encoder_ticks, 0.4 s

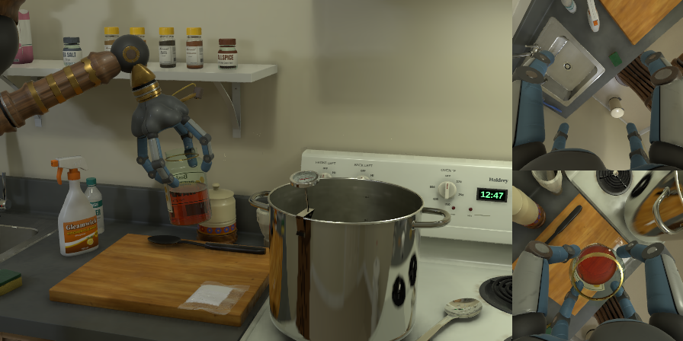R joints -58 62 79 122 108 92 -58, 620 -320 289, 16 -33 -93, -99 -3 -16, 90, tips 0 -56 179, 57 3 178, -2 54 178, -55 -1 179. L joints 51 106 -72 112 -68 100 -25, 589 201 545, 0 0 -100, 0 -100 0, 195, tips 0 110 179, 110 0 179, 0 -110 179, -110 0 179. Torso joints 549. Camera -671 -892 651, 92 29 -25, 29 -96 -1
1392,2748,2944,3436,3274,3095,1391,90,0,-56,179,57,3,178,-2,54,178,-55,-1,179,2633,3254,1229,3325,1271,3185,1766,195,0,110,179,110,0,179,0,-110,179,-110,0,179,549

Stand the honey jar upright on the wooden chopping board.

1315,2699,3041,3409,3391,3042,1491,75,0,-29,170,24,0,167,0,21,166,-19,0,165,2633,3252,1228,3327,1269,3184,1767,195,0,110,179,110,0,179,0,-110,179,-110,0,179,551
